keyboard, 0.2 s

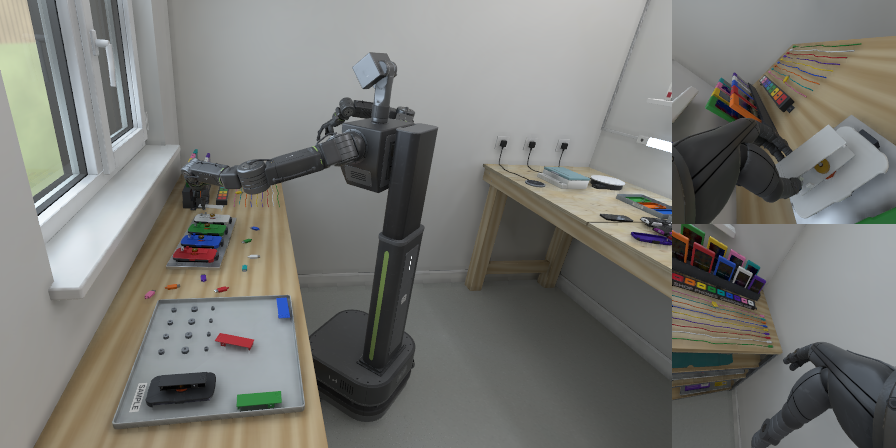R -11 443 1957, 1 100 0, -82 0 58, 81, tips 13 -11 103, 20 90 104, 5 89 105, -8 34 55, -18 33 50. L -482 637 1485, 0 100 0, 14 0 -99, 26, tips 12 -19 104, 20 -58 105, 5 -58 105, -8 -36 47, -19 -35 42. Base. Camera 1525, 3 42 91, 100 -8 0

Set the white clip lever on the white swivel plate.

R> x1 L> d1 w1 x15
